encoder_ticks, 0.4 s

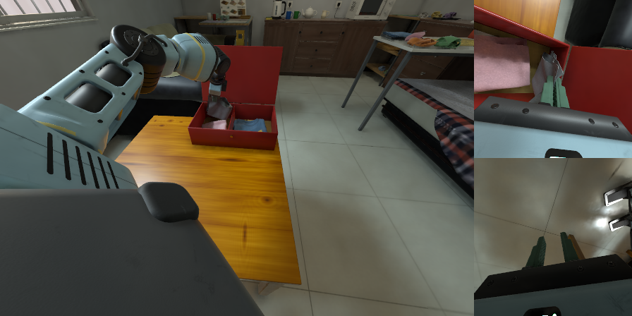R joints 81 63 -63 127 61 -83 -15, 423 -272 486, 2 6 -100, -96 26 0, 30. L joints -25 130 34 45 100 -60 -48, 659 702 679, 15 47 -87, 63 63 45, 3. Torso joints 131. Base. Head 50 45. Camera 260 62 1016, 46 54 -71, 76 -64 0
2965,2760,1337,3494,2736,1103,1875,30,1769,3529,2440,2564,3190,1363,1501,3,131,0,0,2048,2616,2559

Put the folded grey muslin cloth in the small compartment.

2965,2760,1337,3494,2736,1103,1875,30,1816,3472,2425,2659,3152,1413,1534,0,131,0,0,2048,2616,2559
